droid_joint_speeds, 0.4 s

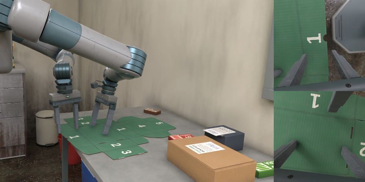R joints 70 9 -99 83 -95 80 75, 512 36 17, -24 0 -97, 1 100 0, 128. L joints 68 22 -109 129 53 -85 26, 366 54 31, 8 0 -100, -100 -6 -8, 70. Torso joints 792. Base. Camera -38 -1078 434, 55 81 -19, 83 -55 4

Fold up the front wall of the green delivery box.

[-0.01, -0.01, 0.00, -0.02, 0.00, 0.00, -0.02, 0.00, -0.03, 0.01, -0.02, -0.10, -0.03, 0.07, -0.08, 0.45, -0.001, 0.000, 0.000, 0.000]
